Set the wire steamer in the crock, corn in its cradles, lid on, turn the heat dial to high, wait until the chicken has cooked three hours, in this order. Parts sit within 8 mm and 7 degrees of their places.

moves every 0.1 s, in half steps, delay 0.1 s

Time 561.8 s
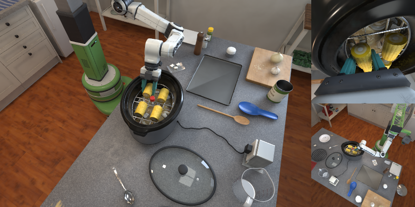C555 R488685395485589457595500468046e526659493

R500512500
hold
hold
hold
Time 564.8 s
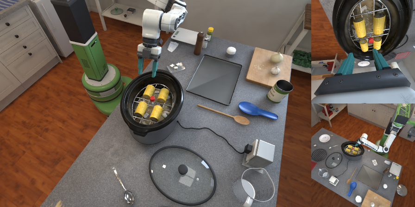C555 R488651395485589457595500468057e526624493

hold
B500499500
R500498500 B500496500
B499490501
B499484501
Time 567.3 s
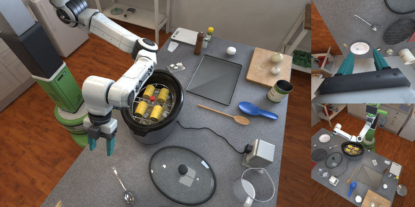C555 R449650302486589457595500469057e487624403

B497455501
B497459501
B497464501
B498468501
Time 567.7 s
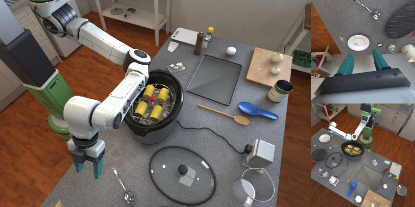C555 R443650286486589457595500470057e480624385

B498473500
B498478500
B499484500
B500489500
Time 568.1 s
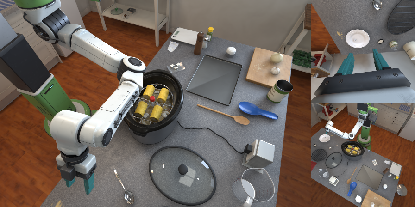C555 R439650275486589457595500470057e475624374

hold
hold
R499498502
hold
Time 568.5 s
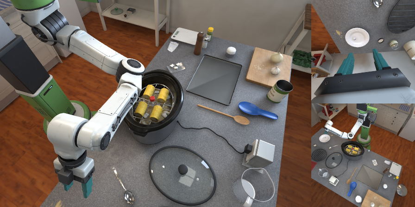C555 R438650273486589456595500470057e474624371

hold
hold
R513500502501504494511
R525500504503510486500
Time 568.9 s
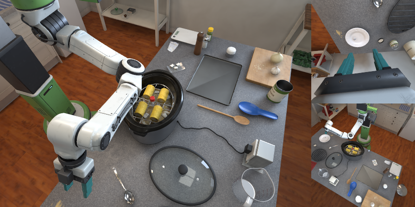C555 R438650273486589457595500469057e474624371

R546500507505520476500
R560500510508526470500
R574500512511530465500
R580502515511532461500
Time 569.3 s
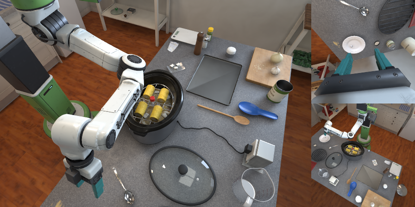C555 R448651274496592462588485455068e476619372

R582504519512534457500
R583504521514534458500e513458513
R582506523516534459500e513460515
R581510525515534461500e513466520
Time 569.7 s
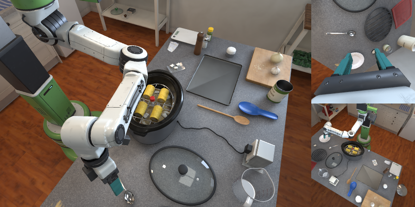C555 R466652278516594469567467433068e479611374

R581516527517534462500e513468522
R582518528517534462500
R581522531520534461500
R580524533521534462500
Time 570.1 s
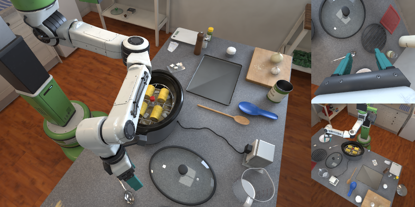C555 R481655283533591473541461418068e481605379

R579532535521534463500
R579536535521534463500
R577542538522532464500
R576550540524532465500e507498526
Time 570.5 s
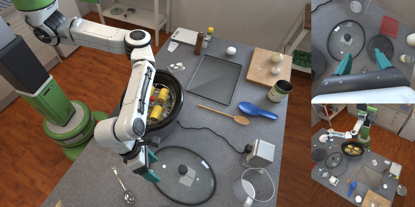C555 R500662291552582476505469405068e483603385

R574562544524534465500e506504528
R572572543526534466500e505512525
R563584540523530471500e503524517
R552588535519524476500e500534509
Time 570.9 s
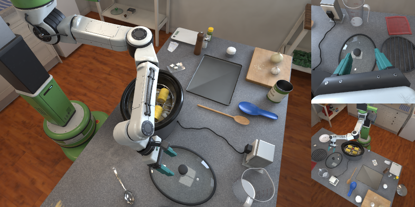C555 R516676299566571476476489403068e485603390

R533574523513516484500
R514554512506508492500
R504528504
hold
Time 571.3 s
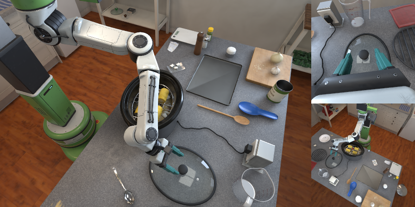C555 R522690303570566474466500406068e485610391

R500500500500500500500
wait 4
R499498497
hold
R498498499
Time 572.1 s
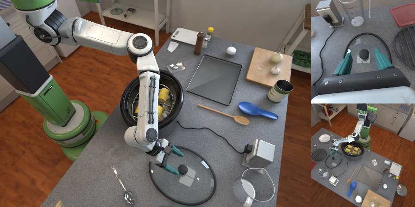C555 R522691303570566474466500406068e484611391

hold
hold
hold
R505512498
R515528496
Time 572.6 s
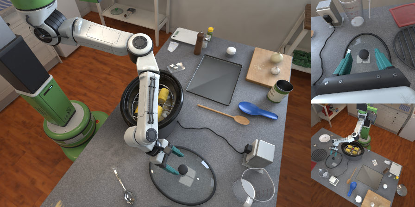C555 R522691303570566474466500406068e484611391

R523546494
R527554491
R527556491
R526552493
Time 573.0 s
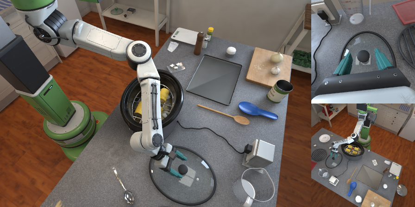C555 R527701301570567474466500406068e483617388

R521542495
R515530496
R506514496
R501504498
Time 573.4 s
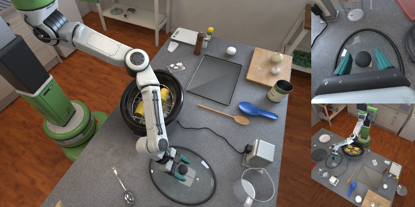C555 R531709300570567474466500406068e480623385

hold
hold
hold
R500498500500500500462
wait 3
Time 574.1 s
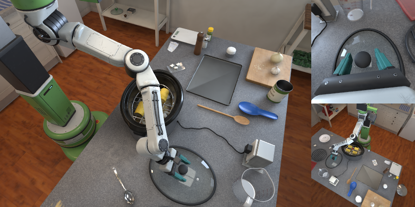C555 R531709300570566474466500406067e480624384

hold
hold
hold
hold
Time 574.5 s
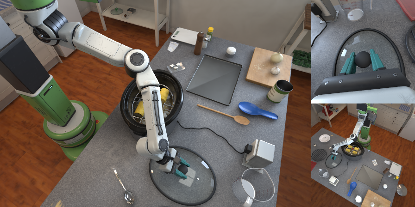C555 R531709300570566474466500406043e480624384

R498488499
R499470497
R503438495e513458506
R507406490e517438506
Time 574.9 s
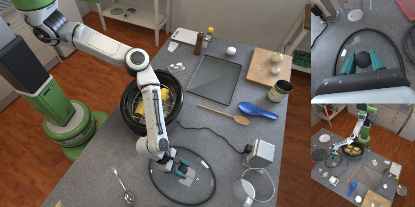C555 R531706300570567475466500406043e480623385

R506386483
R509378478
R509374478
R507374486
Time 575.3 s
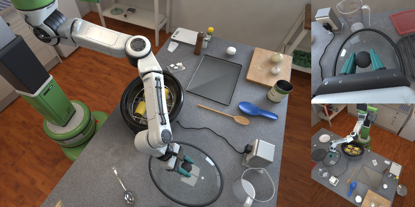C555 R532684296570567475466500406043e483610386

R501378503498498499500e510424516
R494382521499494497500
R488390547501486498500
R486404573500474500500
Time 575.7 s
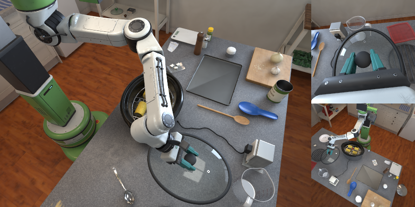C555 R532660298571567477469500405043e485595389

R484426590498464499500
R481452596499458497500
R479474595501456498500e500470527
R478488594500454500500e501484516
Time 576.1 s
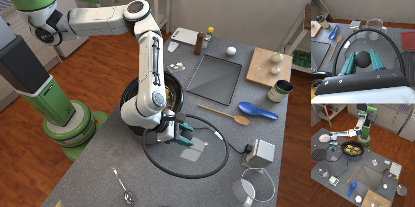C555 R529647317575567496494500400043e486584398

R477494591500452500500e501490516
R473498589500452500500e502500514
R471496589499452497500e502500514
R466498586498454499500e501494516
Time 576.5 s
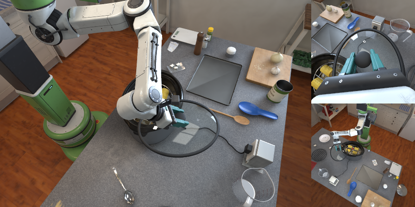C555 R524646335571567521528500404043e486582402

R464498585500454500500e496476512
R462496584500452500500e493464505
R460496581501452498500e490458502
R457496577501454498500e491462504
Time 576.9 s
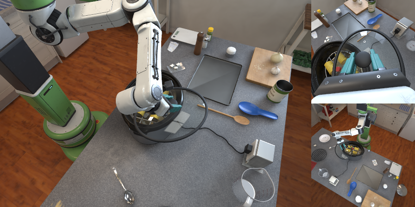C555 R517646353560567544559500419043e485578404

R454496575500454500500e492468507
R452496574500452500500e494472513
R451496572503452499500e497486519
R448498568503452499500e496486521
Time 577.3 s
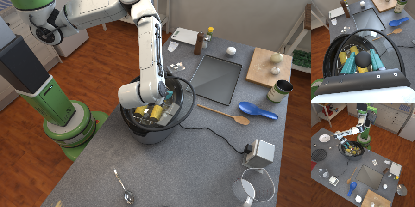C555 R507646368542567561582500443043e484571406

R447508565500454500500e496490521
R447518561500456500500e502504528
R455530549500464500500e507522526
R469536531502476501500e509530513
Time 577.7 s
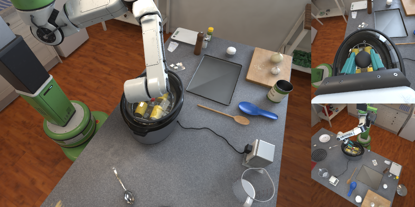C555 R497649381520567571596500472043e484570411

R483530516503486499500e507524504
Re504514497
hold
hold
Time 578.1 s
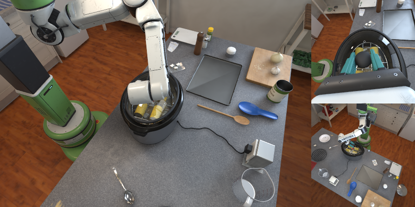C555 R494655384514566574598500481043e485575413

R498496499
hold
hold
hold
R498496499
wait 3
R498512499
R498526499
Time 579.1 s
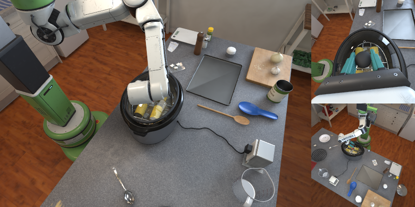C555 R494655384514566574598500481043e485576413

R498532499e504518496
R499526502500502500520e503512495
R499516502e502508496
R498504499500500500500e501504498
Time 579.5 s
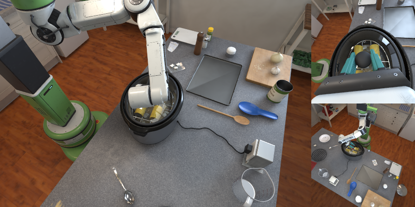C555 R494661384514566574598500481043e486580412

hold
hold
hold
hold
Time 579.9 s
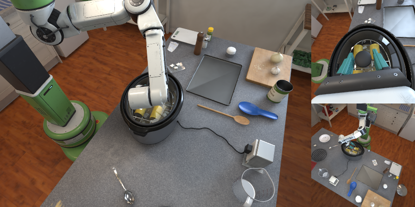C555 R494662384515566574598500480060e486580412

hold
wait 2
R500484496
R498468490
R496450485
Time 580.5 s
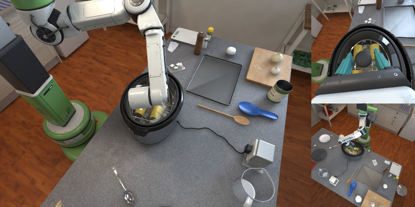C555 R494661384515566574598500481063e486580412

R496442482e491462496
R497446483e490464493
R497460487e493474496
R498478495
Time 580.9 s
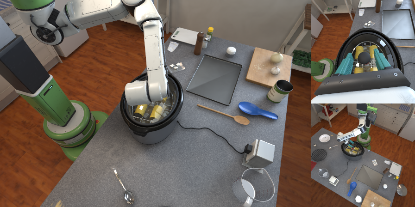C555 R493651381515566573598500480063e484573411

R499492497
hold
hold
hold
B498501500
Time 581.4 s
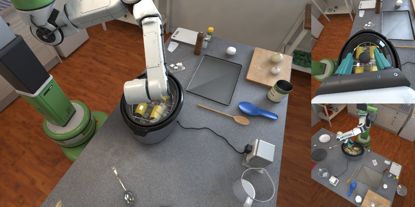C555 R493648380515566574598500480063e484572410

B491504500
B482508500
B472512500
B464516499
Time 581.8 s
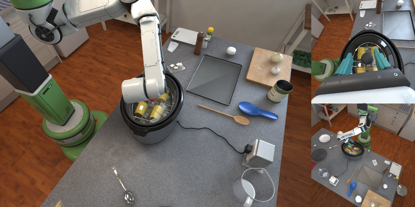C555 R490648383515566574598500481063e481572413

B457519499
B452522500
B448524500
B445525499
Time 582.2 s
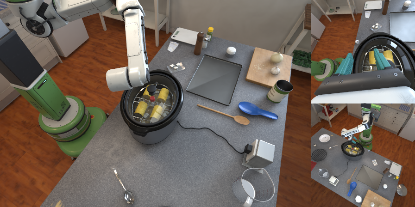C555 R475648396515566574598500480063e466572426

B444525499
B446524499
B449523500
R500500500 B454521500
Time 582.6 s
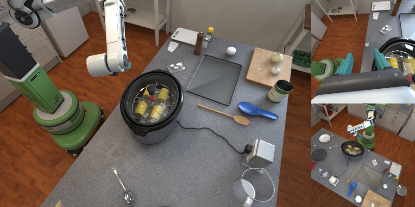C555 R456648413515566573598500480063e447572444

B460518499
B468514499
B477510500
B486506500
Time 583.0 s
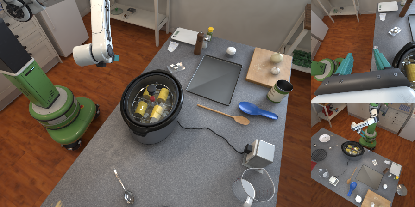C555 R442648425515566573598500480063e433572457

hold
hold
hold
hold
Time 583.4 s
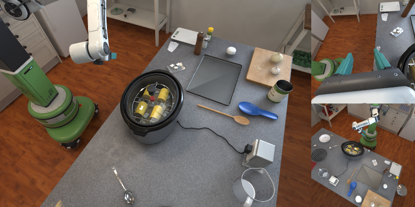C555 R438648429515566573598500480063e430572459

R499506497500508500474
R501514494500516500500
R500522491500528500500
R502530487499536497500
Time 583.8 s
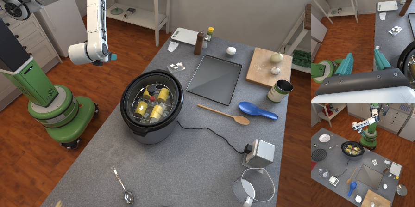C555 R439650428519566572597500475063e430572459

R504536484497544496500
R504538482497548496500e499498488
R503538481496552496500e498496490
R502540479494552495500e500502491
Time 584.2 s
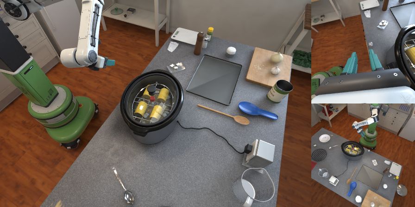C555 R439657425541566563585498447037e430573456

R503540477492550494500e502504496
R504542475488550492500e500506496
R504542475487548489500
R502542474486548488500
